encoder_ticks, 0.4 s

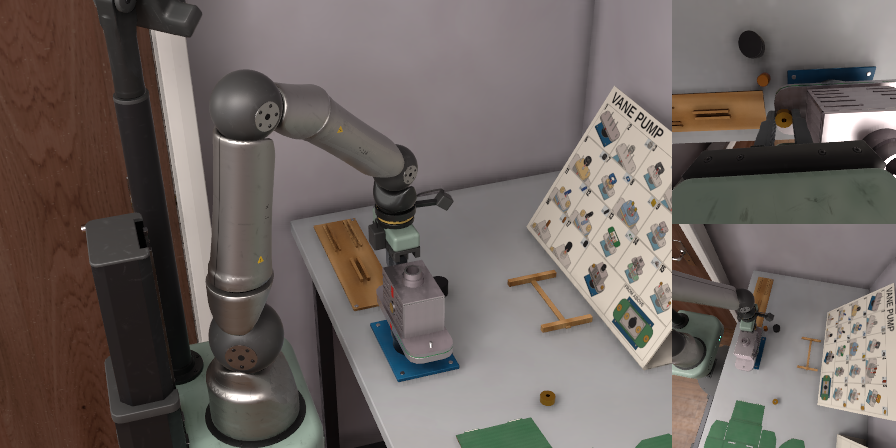R joints 20 1 47 132 -1 47 -154, 335 151 949, 0 0 -100, 4 -100 0, 22. Torso joints 461. Base. Camera -107 -1229 1993, 20 82 -54, 96 -27 -5
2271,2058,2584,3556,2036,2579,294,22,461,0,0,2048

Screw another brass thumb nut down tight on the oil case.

2266,2066,2582,3558,2027,2571,367,0,461,0,0,2048
